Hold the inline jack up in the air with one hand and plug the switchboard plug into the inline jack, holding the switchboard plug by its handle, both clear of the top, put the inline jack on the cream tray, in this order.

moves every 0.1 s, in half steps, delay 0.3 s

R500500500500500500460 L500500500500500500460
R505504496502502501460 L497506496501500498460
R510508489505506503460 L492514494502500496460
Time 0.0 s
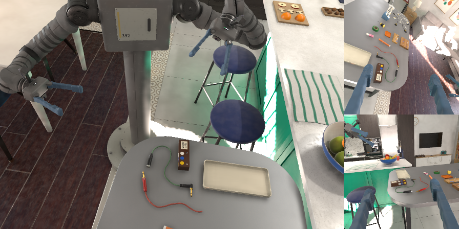C550 R422680416596507472472490404124e342704511 L546645435462550422411458517124e619670523

R521518477510512507500 L483528484505502496500
R531526467514518512460 L474542477506502492500
R540536453519522515460 L463558467509502491460
R547544446523526517461 L455570461511504488460
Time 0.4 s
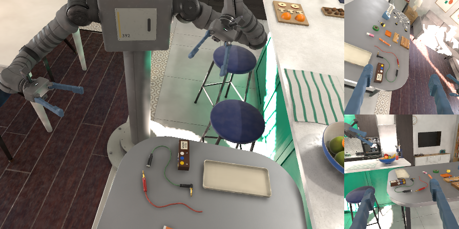C550 R424682414595509469470492405101e342703511 L544648434463551423410459516108e619669522

R551548441525530520500 L451580456512504486500
R551548441525532520500e492468439 L450584453513504484500
R551546441525532520500e505478430 L448584452513504484500
R551548441524532519500e523494422 L448584452513504484500
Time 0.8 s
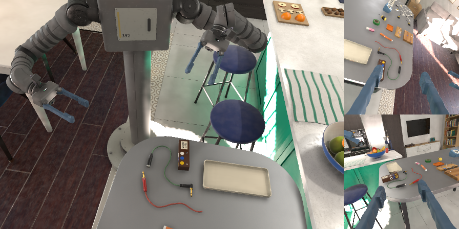C550 R432689405588524458457501410047e339699504 L537659428465559427408465516082e617670512

R551548441525532520500e539506414 L448584452513504484500
R551548441525532520500 L447584454513504484500
R550546440525532520500 L447584454512504486500
R551546441525532520500 L449584455512504486500
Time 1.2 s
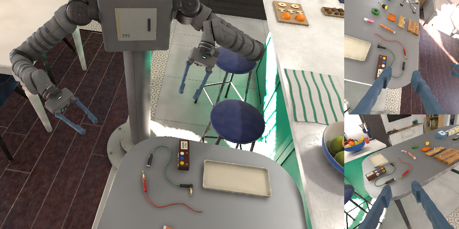C550 R442698395575541448440508420045e343697490 L528674419469568433405472515044e610673498

R551546441525532520500 L449584455513504484500e451510438
R551546441525532520500 L448586452513504484500e454496437
R552546444525532520500 L448586452513504484500e456482438
R552546444525532520500e588472402 L449584455512504486500e456474438
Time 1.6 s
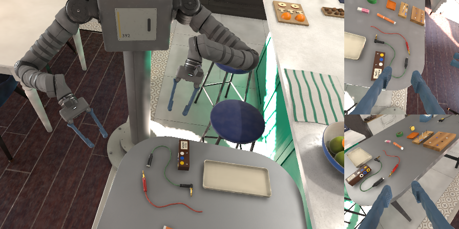C550 R451706385559558443425511434045e355699474 L519690411474576440403480516044e602676486

R553546447525530520500e579444397 L450582453512504486500e454464437
R551546446525530522500e575422397 L450582453512504486500e447472438
R551546446525530520500e585418403 L450582453514504487500e440474439
R550546445525530520500e599420412 L449582455514504487500e432478439
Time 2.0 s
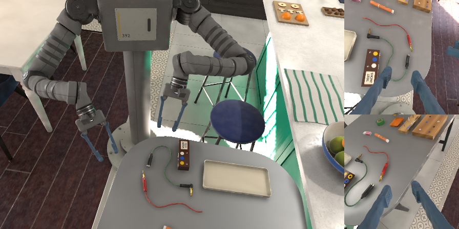C550 R461715375540573444413511452045e370696456 L510705402481583447402488517044e593672475

R548542448525530520500e604422424 L453576457512504486500e432476444
R545538454522528518500e606426436 L457568461511502488500e435486452
R536530462518522514500e592438454 L467554469507502490500e445496467
R527522471512516511500e572456470 L475540478506502494500
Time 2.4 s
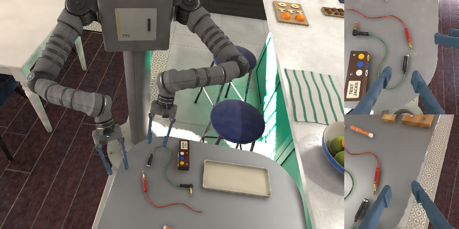C550 R470723365520585452405505470045e387681440 L501720394488588455402496519044e582667464

R516512483508510506500e547474484 L484522487
hold
R503502499 L498504499500500500500
hold
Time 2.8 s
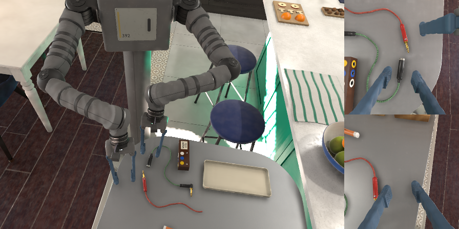C550 R475728359508590458402500481045e401672434 L496728389492591458402500520044e573667459

hold
L500502500500500500487
L504510493500498500500
L507522488500496500500e496500498
L506530485e493496496
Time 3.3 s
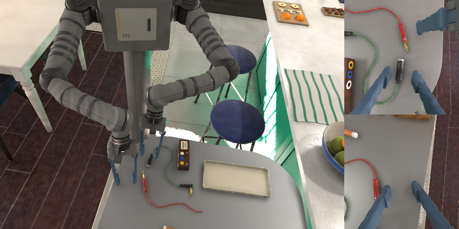C550 R476728359508591458402500482045e402672433 L496728389492591458402500520044e573667459

L501532485e491500495
L500528487
L499522488
hold
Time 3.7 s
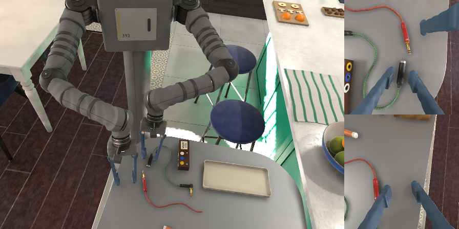C550 R476728359508591458402500482045e402672433 L497733387493591458402500518031e572667458

L499506497
hold
hold
L500502500500500500469
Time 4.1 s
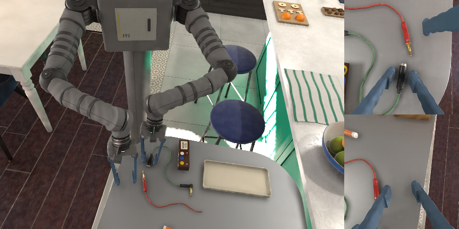C550 R476728359508591458402500482045e402672433 L496735385492591458402500518031e571669458

hold
hold
hold
hold
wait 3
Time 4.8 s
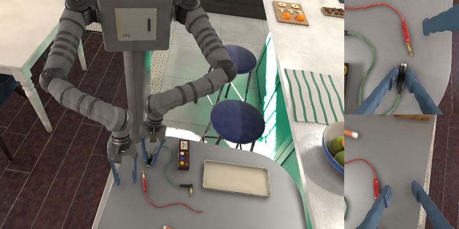C550 R476728359508591458402500482045e402672433 L496736385492591458402500518015e571669458

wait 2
L500488500
R503500499 L503472499501498503500
R512498502 L513452498502496510500
R527496505e517484493 L524442497503494520500
R548494512e532470487 L535444494504492531500
R565492514500500500487e546458486 L542454493505490539500
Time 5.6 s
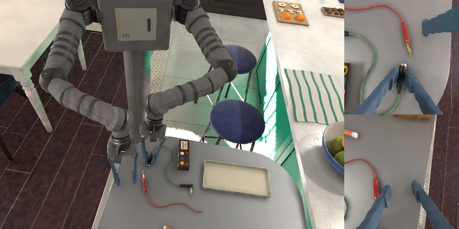C550 R476728359508591458402500482045e402672433 L497733386492591458402499518015e573667458

R574498514e559458486 L548462491504488540500
R571508508e564462491 L548466491504488540500
R548522498e553476494 L544468494503490538500
R526530489 L540470494504490536500
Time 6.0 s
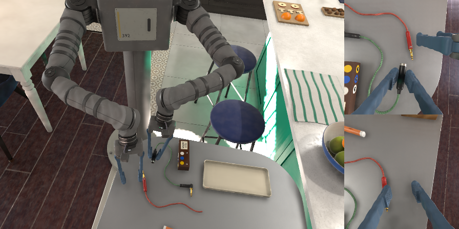C550 R485727361508591458402500482045e410666431 L503723385477589460403481512015e583669465

R510534485 L530476495504492527500
R505532487 L521484495501494519500
R504526488 L513492498
R502520492 L505498498500498504500
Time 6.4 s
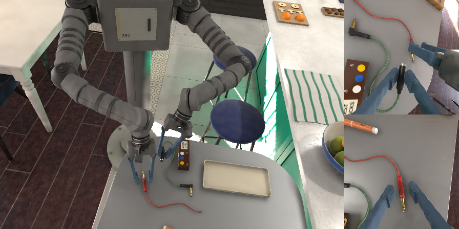C550 R493731360507591458402500482032e417664431 L511718383460582460409459505015e591672473

R503512495
hold
R499506497
hold
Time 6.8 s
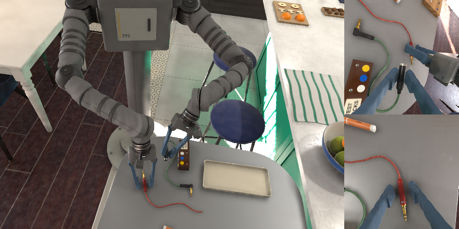C550 R493735359508591458402500482032e419666431 L513716383456580459412453503015e593673475

hold
R499506497500500500490
R499506497500500500490
R499506497500500500490
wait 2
R499506497500500500476
hold
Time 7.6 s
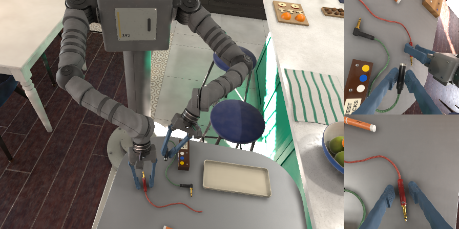C550 R493735358507591459402500482025e420666431 L513716383456580459412453503015e593673475

hold
hold
hold
hold
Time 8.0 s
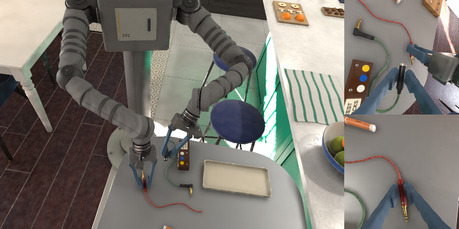C550 R493735358508591459402500482011e420666431 L513716383456580459412453503015e593673475

hold
R500490500
R503474499499502497500
R512454495498504490500
R522444493501508480500
R532450490502510470500
R541458487504512463500
R543466487503514461500
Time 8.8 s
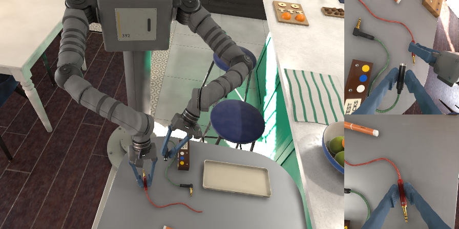C550 R495729358511590458401505484011e418664431 L513716383456580459412453503015e593673475

R544470485501514460500
R544470485501514460500
R543470487501514460500
R540470492502514462500
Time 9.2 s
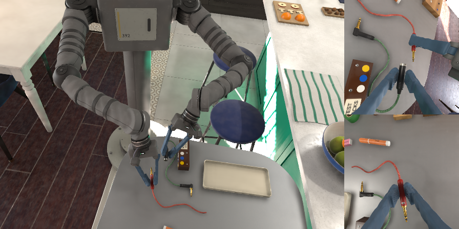C550 R503722355528587459404528493011e417666431 L513716383456580459412453503015e593673475

R535474503502512467500
R526482516501508476500
R516490525501504485500
R508496520
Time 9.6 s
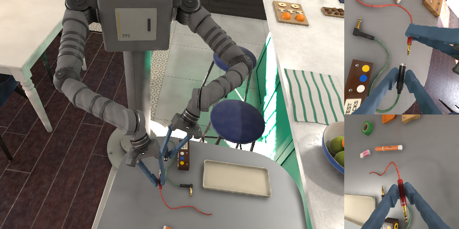C550 R510717354544579457413549501011e415671433 L513716383456580459412453503015e593673475

hold
hold
R502500501
hold
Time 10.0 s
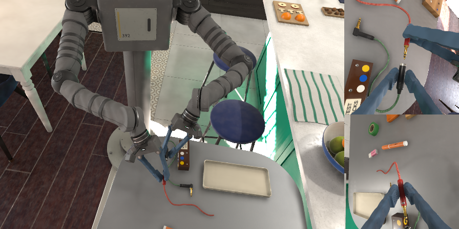C550 R512716357548576456416554503011e412674433 L513716383456580459412453503015e593673475

hold
hold
R499500506
R501498512
R501500516
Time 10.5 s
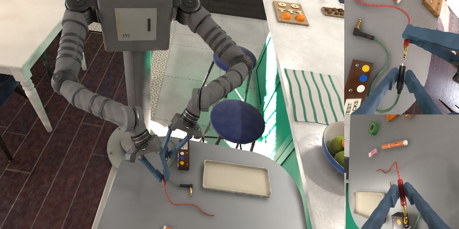C550 R512716357548576456416554503011e412674433 L513716383456580459412453503015e593673475

R501500519
R500500521
R499498522
R499500522
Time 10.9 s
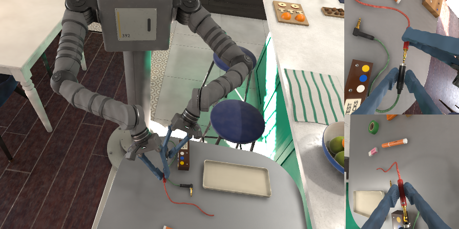C550 R512716360548576456416554503011e411674434 L513716383456580459412453503015e593673475

R501500523
R502500526
R504500531 L502498496
R502500530
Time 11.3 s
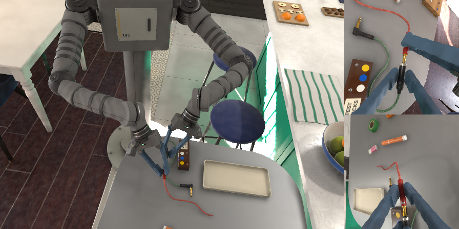C550 R512716363548576456416554503011e409675434 L512716383456580459412453503015e593673475

R504502531
R505502534
R505504537
R504502527
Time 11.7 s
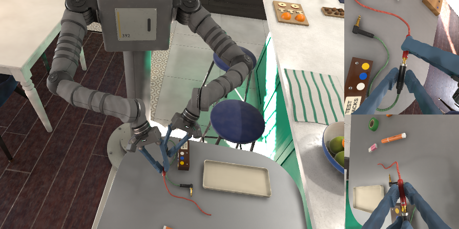C550 R512715366547575455416554503011e407676434 L512716384456580460412453503015e593673475

hold
R507502517
hold
hold
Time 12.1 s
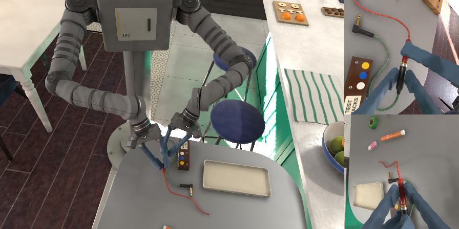C550 R512716369547576455416554503011e406676434 L512717385456581461412453503015e593673475

R505502507
R505502498
R505502491
R503500486
R502500488
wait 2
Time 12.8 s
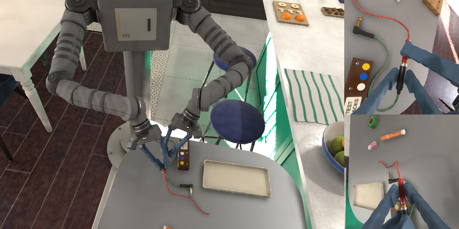C550 R512716368548576456416554503011e407676434 L513716383456580459412453502015e593673475

hold
R498502499
R499502502498500499521
R498502504
hold
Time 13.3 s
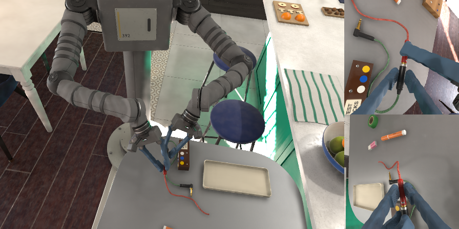C550 R512716367548576457416554503011e408676434 L513716382456580459412453503015e593673475

hold
hold
hold
R500498500
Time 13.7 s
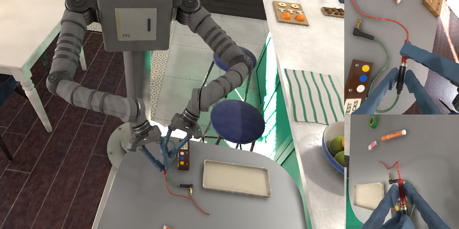C550 R512716368548576456416555502012e407676434 L513716383456580459412453503015e593673475

R495490497
R488480493
R472464490502502505500
R459452487504502509500 L503500499
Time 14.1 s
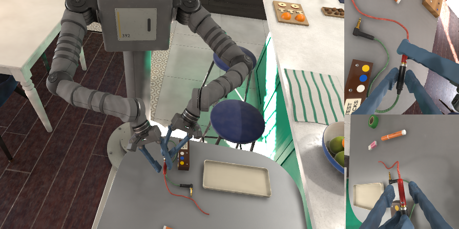C550 R512715368548576456416555502032e407676434 L513716383456580459412453503015e593673475

R443440484507506517500 L513500498501496498500
R431440484511508526500 L525500495502490496500
R432442487512508529500 L546500490505482491500
R440450489513508527500 L567500485507472488500
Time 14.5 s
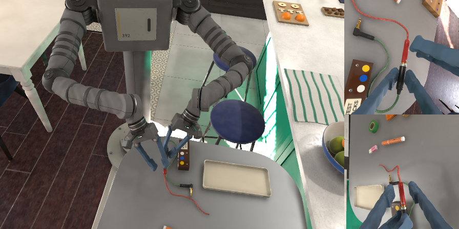C550 R505708365544579457414551505032e404669432 L513716383457580459412453502015e593673475

R453464491509506521500 L585500481508466484500
R467474494508506515500 L594500480509462482500
R483486498 L600500478509460482500
L602500479509458482500
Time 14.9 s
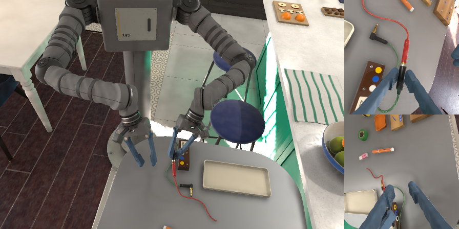C550 R494699363529587461407536512032e404656430 L524716381468584456410459487015e595670475

L603500480510458481500
R498500499 L602498479509458480500
L602500479509460480500
L602498479509460482500
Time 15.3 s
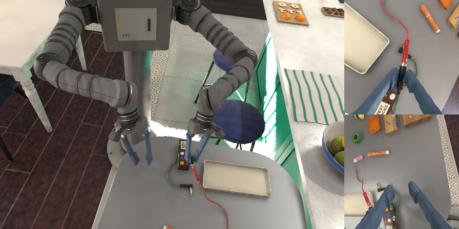C550 R492697363525589462406532514032e405653429 L542716377488589456412470463015e596665475

L601498481509458482500
L600500483510458481500
L595504482509458480500e475464471
L591514482510460481500e471464469
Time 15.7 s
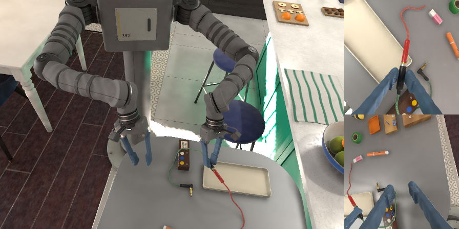C550 R492697363525589462406532514032e405653430 L560716373508592461422482440015e594660472

L573532486508464484500e467474469
L550552490506470485500e464494470
L527564496504478488500e464508474
L512568499503484490500e467512478
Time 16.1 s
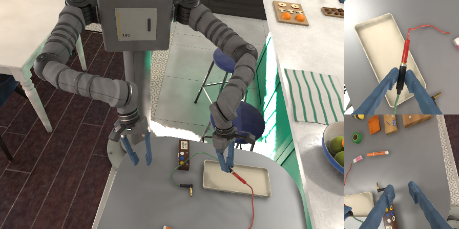C550 R492697363525589462406532514032e405653430 L576719370527592472438494422015e589654466

L504556502503490495500e474512484
L499542502502494496500
L500528500
L500522500
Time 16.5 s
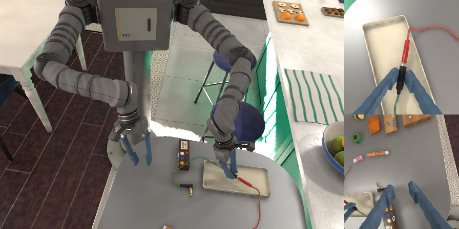C550 R492697362525589462406532514032e405653429 L580730370536591478447500415015e583656462

L500514500
hold
hold
hold
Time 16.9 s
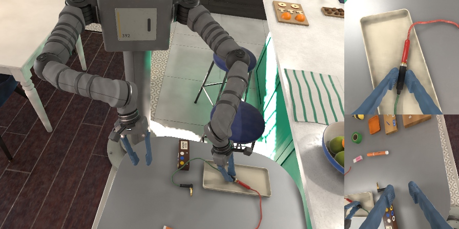C550 R492697362525589462406532514032e405653430 L580735370536591478448500414015e582658462

L500500500
L500498500500500500513
L500496500
L500494500
L500494500
L500494500
L496488503
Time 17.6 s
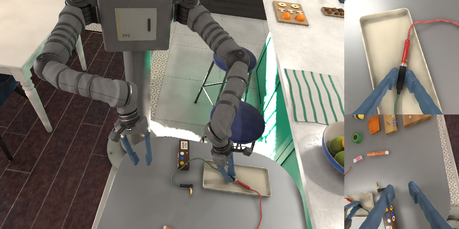C550 R492697363525589462406532514032e405653430 L580734370536591478448500414027e582658462

L493476505
L485460510498500504500
L483444516494502506517
L482428526491506513500
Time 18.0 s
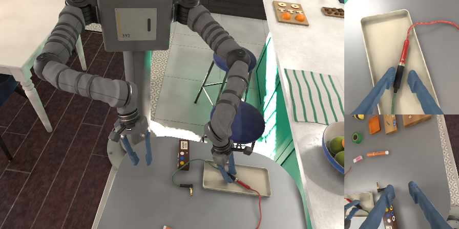C550 R492697362525589462406532514032e405653430 L579733370536591478448500414028e583657462

L485416533486510518500
L488418535486512522500
L490428531486512522500
L491446525489510517500
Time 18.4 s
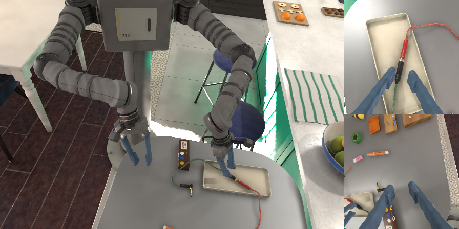C550 R492697362525589462406532514032e405653430 L576722374532591474447494416041e591651468

L493462517492506511500
L495478509
hold
L499498502501500503500
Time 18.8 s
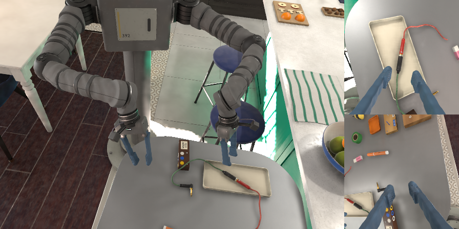C550 R492697363525589462406532514032e405653430 L574710379519591464442481421045e601648477

hold
hold
hold
hold
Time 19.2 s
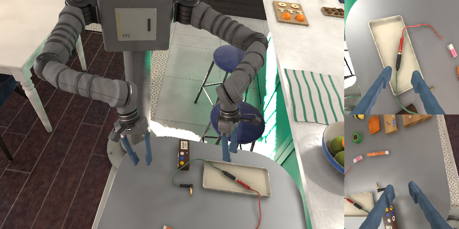C550 R492697363525589462406532514032e405653430 L574708380517591463442479421045e602648478

hold
hold
hold
hold
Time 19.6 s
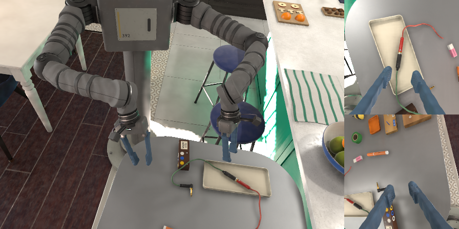C550 R492697363525589462406532514032e405653430 L574708380517591463442479421045e602648478

hold
hold
hold
hold
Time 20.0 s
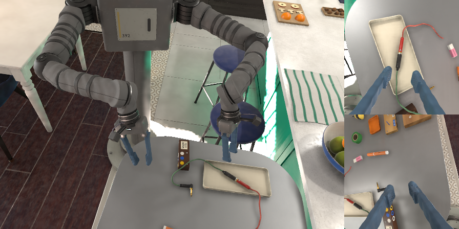C550 R492697363525589462406532514032e405653430 L574708380517591463442479421045e602648478

done
